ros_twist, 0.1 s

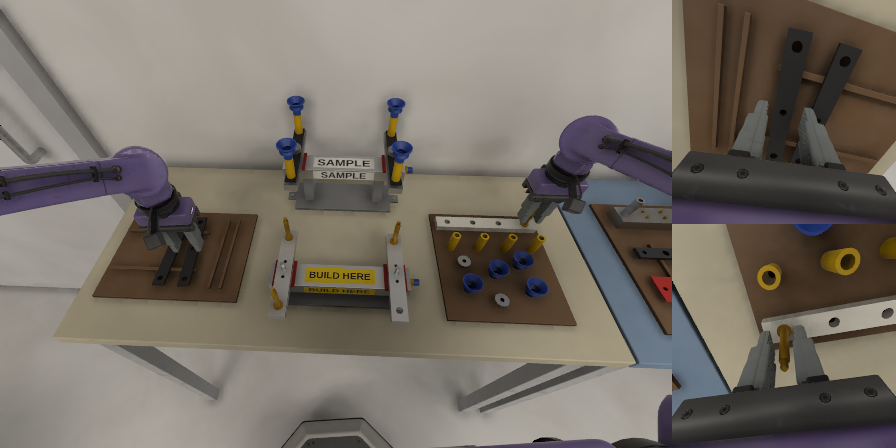R 553 -472 904, 0 0 -100, 10 100 0, 24. L 518 294 902, 0 0 -100, 1 100 0, 37. Base. Camera 125 -4 1463, 61 -3 -79, -5 -100 0

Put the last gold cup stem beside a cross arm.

right_twist: {linear: {x: 0.000, y: 0.000, z: 0.000}, angular: {x: 0.00, y: 0.00, z: 0.00}}
right_gripper: {position: 0.000}
left_twist: {linear: {x: 0.000, y: 0.000, z: 0.000}, angular: {x: 0.00, y: 0.00, z: 0.00}}
left_gripper: {position: 0.037}
cmd_vel: {linear: {x: 0.000, y: 0.000}, angular: {z: 0.00}}
